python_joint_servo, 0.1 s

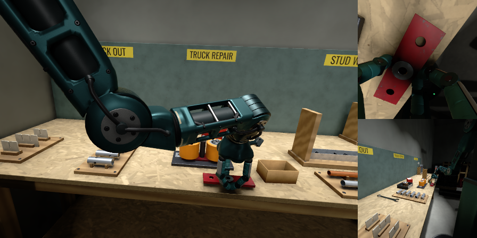R joints -6 21 75 36 -79 114, 521 111 18, 0 0 -100, -33 -94 0, 25, tips 0 -51 152, 5 3 151, -5 3 152. Torso joints 727. Base. Camera 254 -264 335, 26 92 -28, 97 -26 4
arm.servo_j([-0.107, 0.366, 1.317, 0.630, -1.380, 1.985])
arm.gripper.move(0.025)
arm.move_thumb(0.000, -0.051, 0.152)
arm.move_index(0.005, 0.003, 0.151)
arm.move_middle(-0.005, 0.003, 0.152)
torso.move(0.727)
base.move(0.000, 0.000, 0.000)

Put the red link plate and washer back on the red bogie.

arm.servo_j([-0.107, 0.365, 1.366, 0.626, -1.418, 2.013])
arm.gripper.move(0.042)
arm.move_thumb(0.000, -0.012, 0.140)
arm.move_index(-0.032, -0.019, 0.112)
arm.move_middle(0.032, -0.019, 0.111)
